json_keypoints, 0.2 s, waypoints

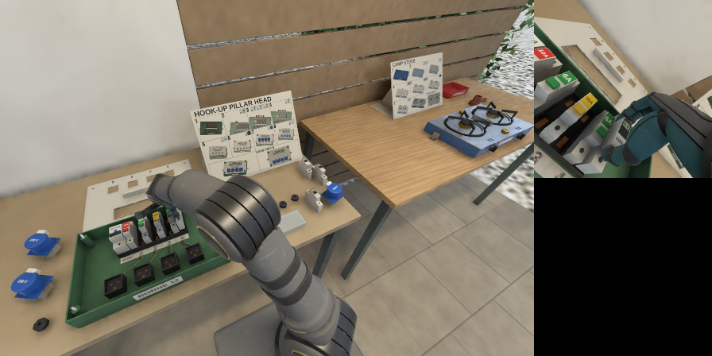R 542 202 87, 0 -1 -100, 100 1 0, 39, tips 12 9 104, 17 61 105, 3 61 106. Base. Camera 14 125 662, 64 -30 -70, -43 -90 0
{"arm": {"points": [542.6, 202.8, 207.1, 512.6, 201.1, 87.1, 572.0, 202.0, 87.0], "thumb": [12.1, 9.2, 104.4], "index": [17.2, 61.0, 105.2], "middle": [3.3, 61.4, 105.6]}, "base": [0.0, 0.0, 0.000]}

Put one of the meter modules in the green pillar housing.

{"arm": {"points": [542.4, 202.9, 206.1, 519.7, 201.3, 86.1, 564.7, 202.0, 86.0], "thumb": [13.8, 32.8, 99.8], "index": [16.9, 46.5, 101.4], "middle": [3.8, 52.0, 102.3]}, "base": [0.0, -0.1, 0.000]}
